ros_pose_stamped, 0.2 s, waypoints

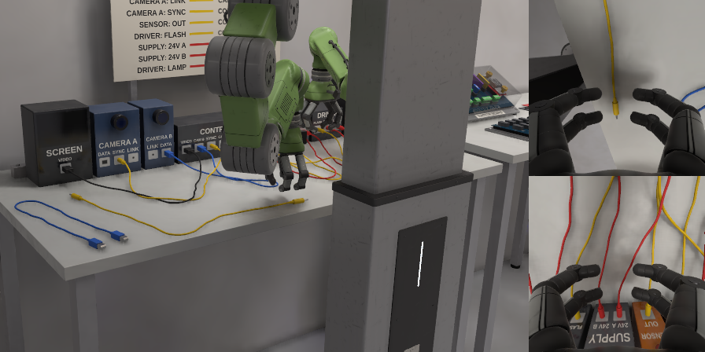R 503 -326 74, 0 1 -100, 6 100 1, 40, tips 19 -28 130, 18 28 131, -18 28 130, -18 -28 131. L 219 24 42, 0 0 -100, 97 -25 0, 38, tips 19 27 131, 18 -27 131, -18 -27 131, -18 27 131. Base. Camera -959 972 551, 76 -57 -30, -60 -80 2
right_pose: {position: {x: 0.5032, y: -0.3259, z: 0.0738}, orientation: {x: -0.029, y: -1.000, z: -0.003, w: 0.000}}
right_gripper: {position: 0.0399}
right_thumb: {thumb_x: 0.0187, thumb_y: -0.0278, thumb_z: 0.1305}
right_index: {index_x: 0.0184, index_y: 0.0281, index_z: 0.1306}
right_middle: {middle_x: -0.0184, middle_y: 0.0278, middle_z: 0.1304}
right_ring: {ring_x: -0.0184, ring_y: -0.0282, ring_z: 0.1307}
left_pose: {position: {x: 0.2185, y: 0.0237, z: 0.0421}, orientation: {x: -0.791, y: -0.612, z: 0.002, w: 0.000}}
left_gripper: {position: 0.0380}
left_thumb: {thumb_x: 0.0186, thumb_y: 0.0271, thumb_z: 0.1311}
left_index: {index_x: 0.0184, index_y: -0.0269, index_z: 0.1306}
left_middle: {middle_x: -0.0184, middle_y: -0.0271, middle_z: 0.1305}
left_ring: {ring_x: -0.0184, ring_y: 0.0272, ring_z: 0.1309}
base: {forward: 0.0000, left: 0.0000, turn_left: 0.000}

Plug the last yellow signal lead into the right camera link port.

right_pose: {position: {x: 0.5031, y: -0.3260, z: 0.0738}, orientation: {x: -0.029, y: -1.000, z: -0.003, w: 0.000}}
right_gripper: {position: 0.0397}
right_index: {index_x: 0.0184, index_y: 0.0280, index_z: 0.1307}
right_middle: {middle_x: -0.0184, middle_y: 0.0278, middle_z: 0.1305}
right_ring: {ring_x: -0.0184, ring_y: -0.0280, ring_z: 0.1307}
left_pose: {position: {x: 0.2168, y: 0.0249, z: 0.0348}, orientation: {x: -0.780, y: -0.626, z: 0.002, w: 0.001}}
left_gripper: {position: 0.0296}
left_thumb: {thumb_x: 0.0186, thumb_y: 0.0232, thumb_z: 0.1311}
left_index: {index_x: 0.0184, index_y: -0.0218, index_z: 0.1306}
left_middle: {middle_x: -0.0184, middle_y: -0.0221, middle_z: 0.1305}
left_ring: {ring_x: -0.0184, ring_y: 0.0221, ring_z: 0.1309}
base: {forward: -0.0001, left: 0.0000, turn_left: 0.000}
